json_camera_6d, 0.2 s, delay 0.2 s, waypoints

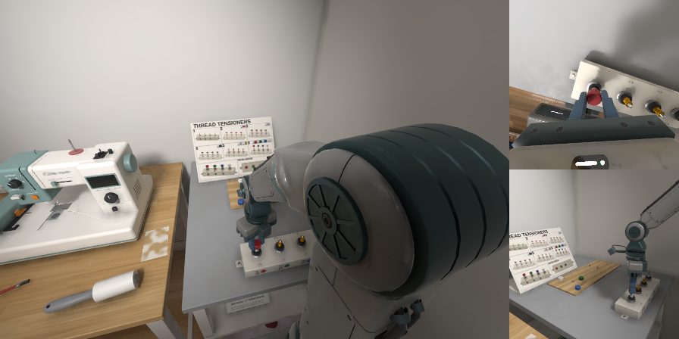R 6 228 607, 0 82 57, 80 -34 49, 27. Base. Camera 633, 0 -82 -57
{"arm": {"position": [0.006, 0.228, 0.607], "rotation": [-0.598, -0.458, 0.658, 0.802, -0.339, 0.492], "gripper": 0.027}, "base": [0.000, 0.000, 0.000]}

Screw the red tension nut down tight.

{"arm": {"position": [0.006, 0.226, 0.605], "rotation": [-0.603, -0.456, 0.654, 0.798, -0.342, 0.497], "gripper": 0.036}, "base": [0.000, 0.000, 0.000]}
